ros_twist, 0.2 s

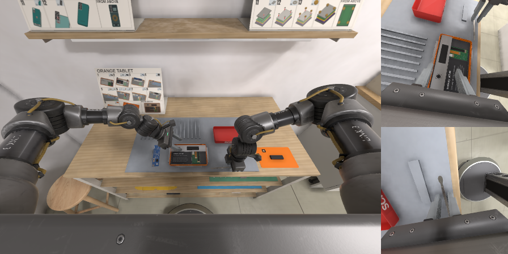R 371 -207 26, 0 0 -100, -100 -7 0, 17. L 471 58 76, 1 -64 -77, -100 0 0, 54. Base. Head 0 52. Camera 125 0 668, 61 0 -79, 0 -100 0

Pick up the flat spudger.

right_twist: {linear: {x: -0.001, y: -0.002, z: -0.030}, angular: {x: 0.00, y: 0.00, z: 0.00}}
right_gripper: {position: 0.017}
left_twist: {linear: {x: 0.000, y: 0.000, z: 0.000}, angular: {x: 0.00, y: 0.00, z: 0.00}}
left_gripper: {position: 0.054}
cmd_vel: {linear: {x: 0.000, y: 0.000}, angular: {z: 0.00}}
head: {pan: 0.00, tilt: 0.00}
